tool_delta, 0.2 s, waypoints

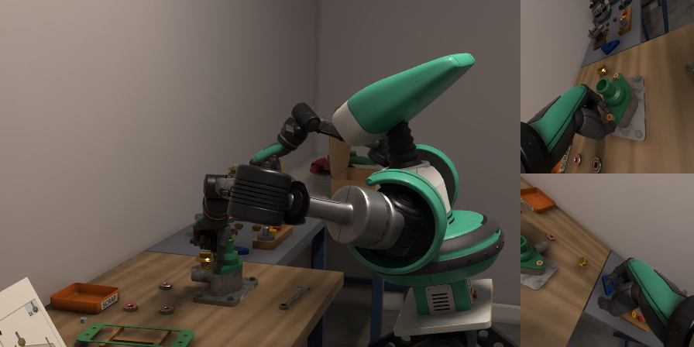R 14 371 1856, 1 100 -1, -95 1 31, 14, tips 15 26 124, 15 67 125, 6 44 74, -10 40 66, -21 39 60. L -91 484 1606, -1 100 0, 24 0 -97, 7, tips 15 -31 124, 15 -63 125, 7 -43 72, -10 -40 64, -21 -39 58. Base. Camera 575, 0 17 99, 100 -1 0

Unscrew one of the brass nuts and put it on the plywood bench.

R500500500500500500501t500500500i500500500m500500499r500500500l500500500 L500500500500500500501t500500500i500500500m500499502r500500502l500500501 B500500500
